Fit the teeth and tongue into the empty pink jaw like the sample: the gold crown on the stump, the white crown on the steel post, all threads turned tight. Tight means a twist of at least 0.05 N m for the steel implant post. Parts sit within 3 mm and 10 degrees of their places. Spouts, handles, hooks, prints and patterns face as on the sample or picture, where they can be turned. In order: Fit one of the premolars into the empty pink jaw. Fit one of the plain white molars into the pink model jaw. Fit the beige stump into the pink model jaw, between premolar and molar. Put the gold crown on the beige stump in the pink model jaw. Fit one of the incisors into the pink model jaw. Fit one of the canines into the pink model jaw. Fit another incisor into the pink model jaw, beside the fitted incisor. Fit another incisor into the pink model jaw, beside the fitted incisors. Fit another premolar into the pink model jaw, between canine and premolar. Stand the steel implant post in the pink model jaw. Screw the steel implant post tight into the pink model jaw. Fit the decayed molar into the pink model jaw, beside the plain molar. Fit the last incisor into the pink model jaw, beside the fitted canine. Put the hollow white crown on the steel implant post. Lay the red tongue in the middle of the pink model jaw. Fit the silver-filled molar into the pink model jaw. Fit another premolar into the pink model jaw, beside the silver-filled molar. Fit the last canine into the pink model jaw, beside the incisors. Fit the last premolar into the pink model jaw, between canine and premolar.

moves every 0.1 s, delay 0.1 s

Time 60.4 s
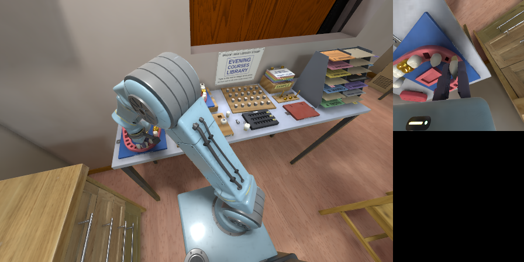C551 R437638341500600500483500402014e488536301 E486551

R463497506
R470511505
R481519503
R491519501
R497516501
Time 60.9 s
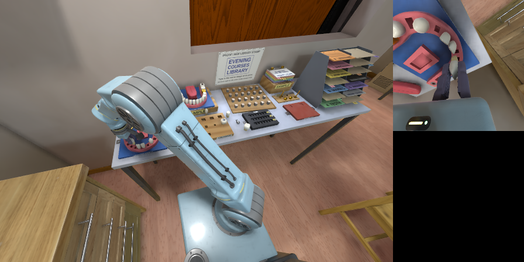C551 R421638343501600500483500401014e479543303 E486551

R500510500
hold
hold
hold
R500501500
R499502500499501500500
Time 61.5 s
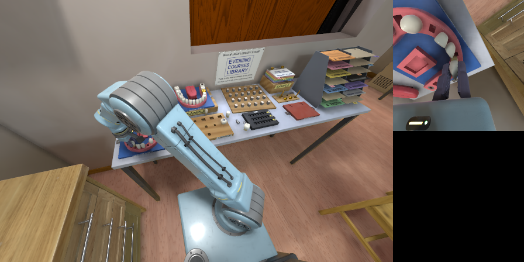C551 R420642343500600500483500402014e477545304 E486551

R499504500
R500506500
R501509500
R500511500
R500511500
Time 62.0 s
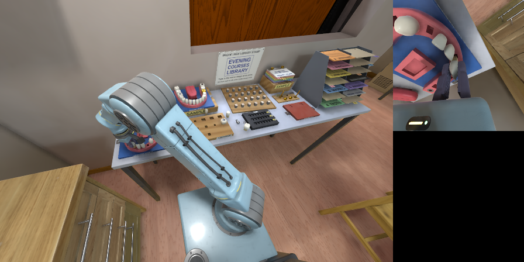C551 R420645343500600499482499402014e476547305 E486551

R500511500
R500512500
R500511500
R500507500
hold
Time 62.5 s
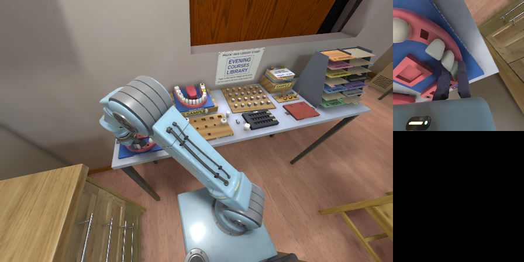C551 R420651343500600499482499402014e474549306 E486551

hold
R500503500
R500501500500500500510
R500501499500500500507
R500500498
R499499498
R500497499
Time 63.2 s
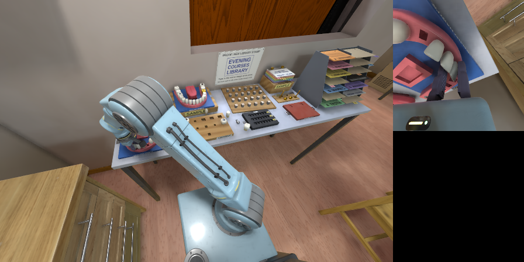C551 R420651343500600499482499402021e474549306 E486551

R500490500
R502480501
R508473504
R517471508500499500500e518484494
R530478514500498500500
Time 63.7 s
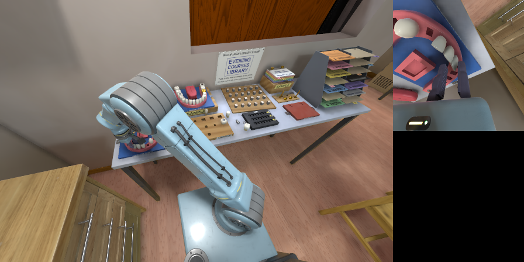C551 R422643343500600499482499402021e477545305 E486551

R541487519500497500500
R548493524500497500500
R550495524500497500500
R550498523500496500500
R549499523500496500509
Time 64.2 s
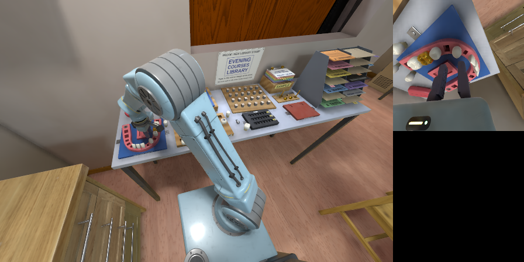C551 R443636353500600500487499401021e492536307 E486551

R550500524500497499500
R549501524500497499500
R549502524500497500500
R550501524500496500500
R549501523500496500500
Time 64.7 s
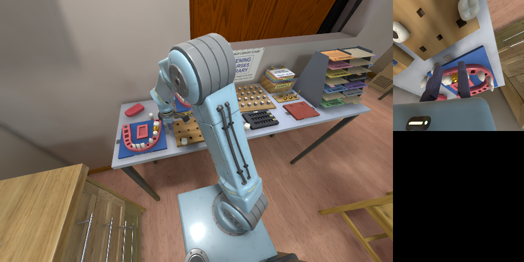C551 R470636366500600499493499400030e505532313 E486551

R548502523500497499500
R549503524500497499500e516501512
R549503524500497500500e516502513
R549503524500497500500
R549503524500497500500
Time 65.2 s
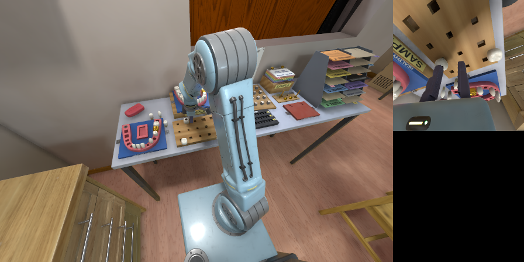C551 R497637379500600499500499400030e515532319 E486551

R548504523500497500500
R549505524501497500500
R549505524501496500500
R549505524500496500500
R549505524500497500500
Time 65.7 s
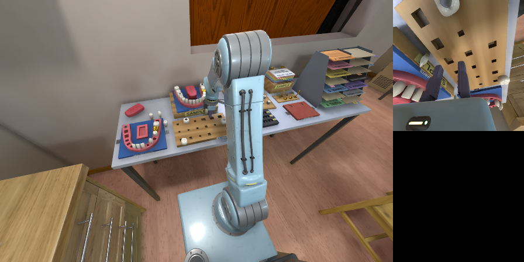C551 R524639392500600500506500400030e526535329 E486551

R549506524500497499500
R544507521500497499500
R539508519500497500500
R529509514e512511515
R518509509
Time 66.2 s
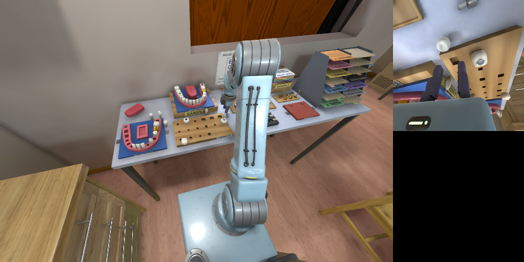C551 R549643404500600499512499401030e539542339 E486551

R508505504
hold
hold
R499500500
R500501500500499500500
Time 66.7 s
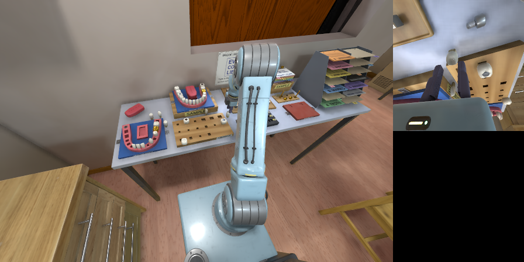C551 R554645406500600499512499401030e540544342 E486551

R499503500
R499505499501499500500
R499509499
R500511500
R500513500
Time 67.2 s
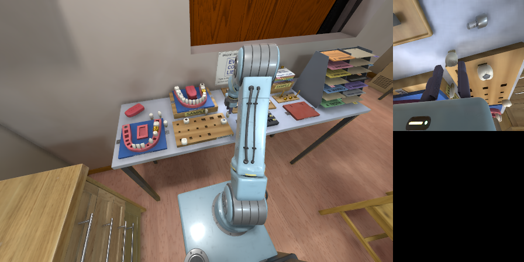C551 R553647406501600500514500401030e540545343 E486551

R500513500
R500509501
R500505502
R500502502
hold
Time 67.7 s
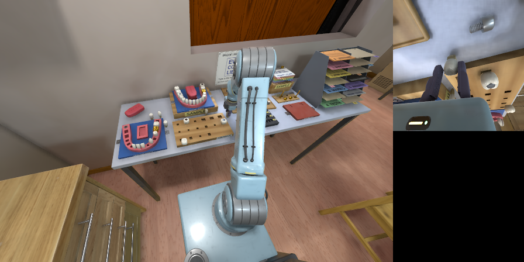C551 R553653406500600500514500401030e541547345 E486551

hold
R500500500500500500488
hold
hold
hold
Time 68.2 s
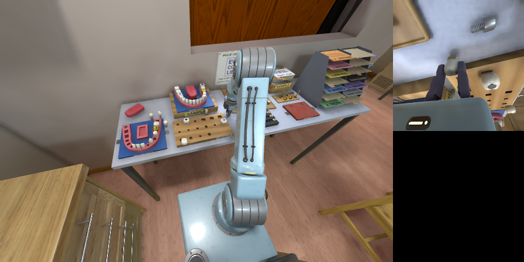C551 R553653407500600500514500401024e541548345 E486551

hold
R500500499500500499493
R500500499500500499504
hold
hold
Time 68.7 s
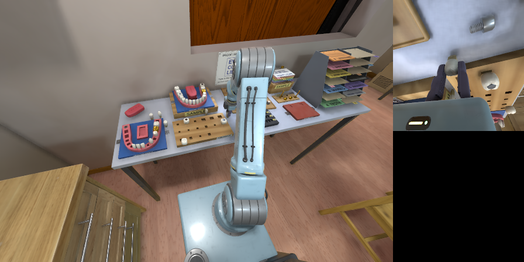C551 R553653406501600500514500401023e541547345 E486551

hold
hold
R496491499500502501500
R490481496500504501500
R478477490500510500500
R466479485499517500500
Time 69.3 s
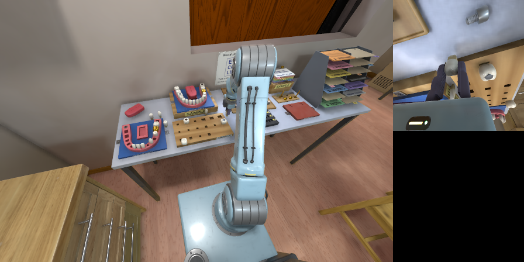C551 R550648405500600500509500400023e539545343 E486551

R458484482499521500500
R454489480500523500500
R452492479500523500500
R451492479500524500500e468492479
R451493479500524500500e468493479
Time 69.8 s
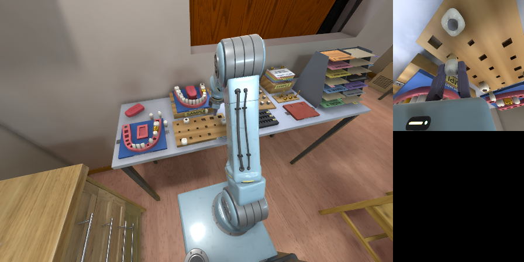C551 R527640395501600500469500405023e525538332 E486551

R451494479500524500500e471495480
R452494480500525500500
R452494480499525500500
R451495480499524501500
R451495481500524501500
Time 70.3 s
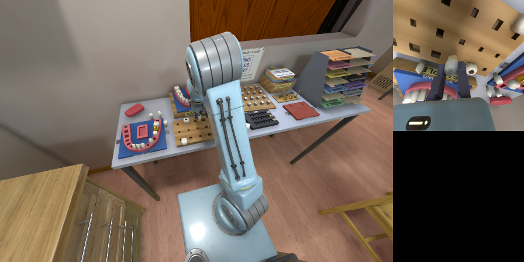C551 R500637384501600500430500429023e510535321 E486551

R451496480500525500500
R451496480500525500500
R450497481500525500500e471505481
R452498481499525500500e470507481
R451499480499525500500
